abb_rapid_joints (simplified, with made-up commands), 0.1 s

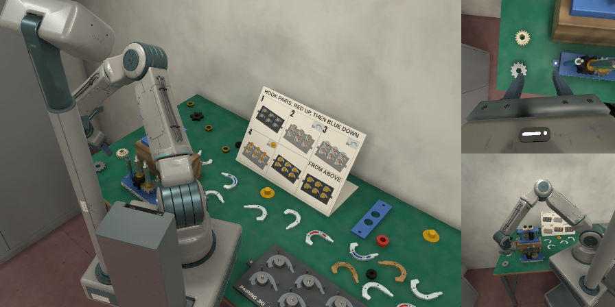R joints -32 48 45 104 -68 60 -53, 367 438 955, 37 -10 -92, -24 -97 1, 57. Torso joints 589. Base. Camera -633 -353 1971, 72 23 -66, 30 -95 -1
MoveAbsJ [-31.8,47.5,44.7,103.6,-68.4,59.7,-53.2], v10, fine, tool0;
g_MoveTo 56.7;
Set_torso [588.6];
Set_base [0.0,0.0,0.0];

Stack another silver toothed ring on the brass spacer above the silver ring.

MoveAbsJ [-34.8,55.2,43.1,97.1,-72.8,56.4,-59.2], v400, fine, tool0;
